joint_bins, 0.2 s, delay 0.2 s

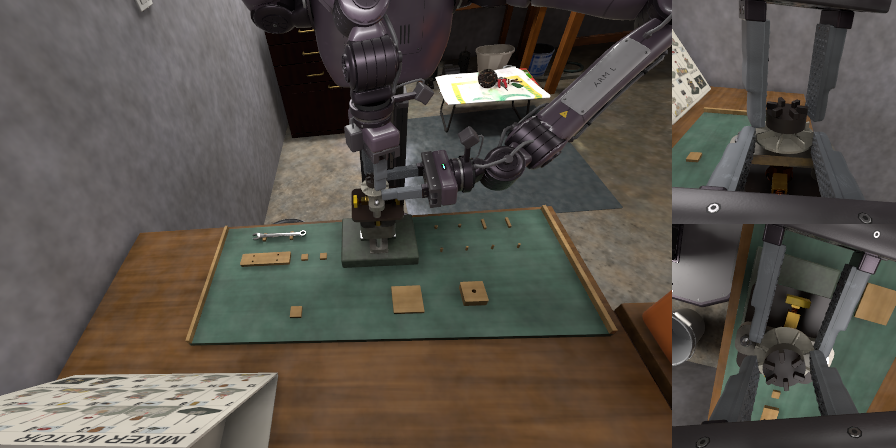R joints 141 6 -133 116 -38 32 -97, 397 -27 221, 0 -1 -100, 93 38 0, 41. L joints 79 57 -122 114 16 32 -119, 397 -4 197, 3 -100 -8, -100 -3 0, 45. Torso joints 749. Base. Camera 879 -22 623, -66 -13 -74, -6 99 -13

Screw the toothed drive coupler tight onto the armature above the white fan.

129 128 127 128 129 129 122 65 128 128 128 128 128 128 128 104 128 128 128 128
